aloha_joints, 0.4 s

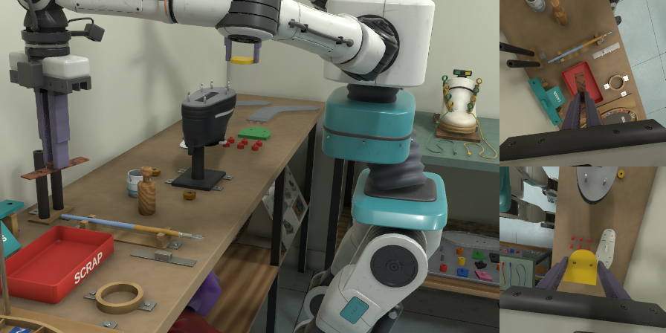R joints 111 55 -89 103 -74 105 -41, 432 -277 263, 0 0 -100, 100 1 0, 72. L joints 120 60 -124 59 106 -91 69, 497 549 196, 0 0 -100, -96 27 0, 11. Torso joints 345. Base. Camera -19 1282 485, 24 -91 -32, -96 -27 4
[2.094, 1.053, -2.165, 1.032, 1.854, -1.594, 1.203, 0.09, 1.940, 0.966, -1.557, 1.792, -1.289, 1.829, -0.713, 0.56, 0.345, 0.000, 0.000, 0.000]

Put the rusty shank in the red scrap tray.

[1.849, 1.077, -2.127, 1.019, 1.848, -1.376, 1.466, 0.00, 1.940, 0.966, -1.557, 1.791, -1.288, 1.830, -0.713, 0.51, 0.345, 0.000, 0.000, 0.000]
